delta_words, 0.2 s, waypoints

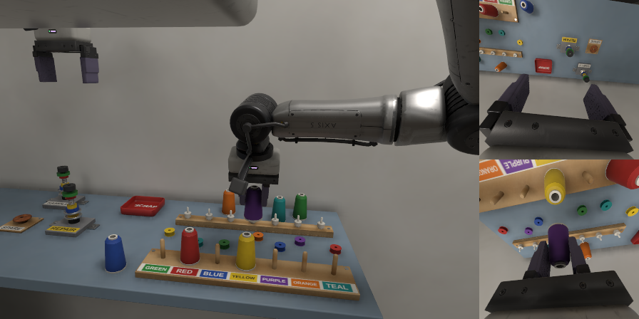R 35 237 565, 3 96 26, -99 0 12, 33. L -365 10 654, 0 100 0, -98 0 20, 94. Base. Camera 378, 1 27 96, 100 -2 0

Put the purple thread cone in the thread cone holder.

R right 26 down 6 near 41 tipaway 0 close 5 L right 0 tipaway 0 B500500500
